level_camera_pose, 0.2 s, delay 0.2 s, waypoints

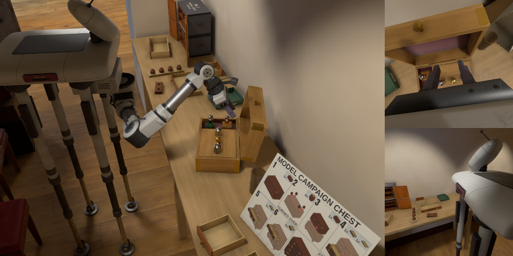R 143 848 1183, 52 85 -3, -5 -1 -100, 44. Base. Camera 1115, -2 62 79, 100 3 0
R536712546552585497495499400044 B500500500

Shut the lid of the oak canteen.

R552700555553585495492499400044
